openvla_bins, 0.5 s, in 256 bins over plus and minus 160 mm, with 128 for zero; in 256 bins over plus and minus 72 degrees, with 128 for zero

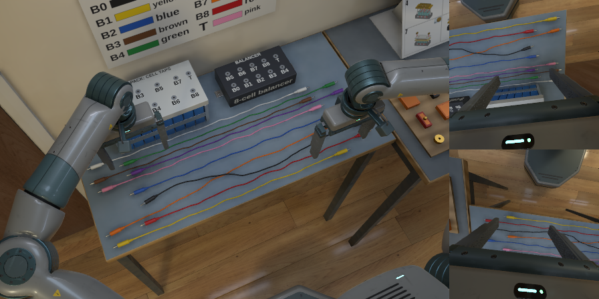R 286 -18 1075, 3 45 89, -92 36 -16, 128. L -212 10 1051, 3 45 89, -92 37 -16, 128. Base. Camera 1101, -3 -45 -89

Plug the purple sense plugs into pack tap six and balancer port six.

117 115 140 118 150 154 95 123 132 139 124 109 106 104 128 128 128
